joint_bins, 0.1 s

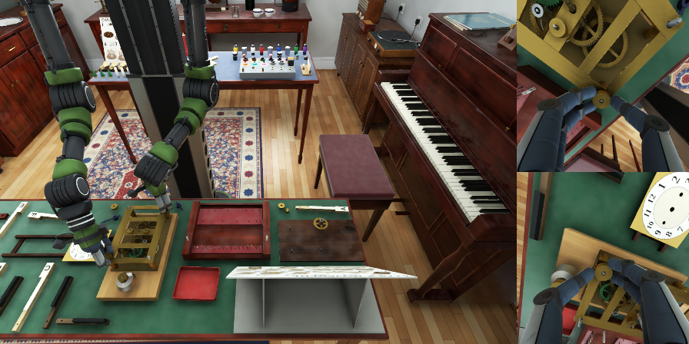R joints -17 13 71 9 -44 166, 582 -56 907, 0 0 -100, -89 -45 0, 20, tips 0 -21 145, 12 15 147, -12 18 147. L joints -17 1 86 33 -110 56, 390 69 908, 0 0 -100, -82 -57 0, 18, tips 0 18 146, 12 -18 146, -12 -16 147. Torso joints 817. Base. Camera 980 401 1655, -71 0 -71, 1 100 -1

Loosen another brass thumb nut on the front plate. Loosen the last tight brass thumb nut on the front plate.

132 132 123 153 114 82 4 128 130 128 128 126 128 128 127 128 131 122 135 135 147 153 2 128 128 128 128 128 128 128 128 128 128 128 128 128
